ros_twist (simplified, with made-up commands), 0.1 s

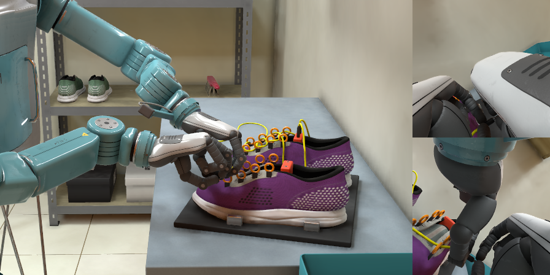R 588 -53 105, 65 14 -74, 74 7 67, 0, tips 18 36 107, 20 53 109, 6 45 63. L 588 -29 97, 27 -35 -90, -96 -3 -27, 0, tips 18 -36 106, 20 -52 109, 7 -45 63. Base. Camera 834 -1166 555, -23 92 -31, 97 24 1

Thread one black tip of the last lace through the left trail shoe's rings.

right_twist: {linear: {x: 0.000, y: 0.000, z: 0.000}, angular: {x: 0.00, y: 0.00, z: 0.00}}
right_gripper: {position: 0.008}
right_thumb: {thumb_x: 0.000, thumb_y: -0.040, thumb_z: 0.011}
right_index: {index_x: -0.009, index_y: 0.050, index_z: 0.000}
right_middle: {middle_x: 0.000, middle_y: -0.011, middle_z: 0.042}
left_twist: {linear: {x: 0.000, y: 0.000, z: 0.000}, angular: {x: 0.00, y: 0.00, z: 0.00}}
left_gripper: {position: 0.000}
left_thumb: {thumb_x: 0.000, thumb_y: 0.000, thumb_z: 0.000}
left_index: {index_x: 0.000, index_y: 0.000, index_z: 0.000}
left_middle: {middle_x: 0.000, middle_y: 0.000, middle_z: 0.000}
cmd_vel: {linear: {x: 0.000, y: 0.000}, angular: {z: 0.00}}
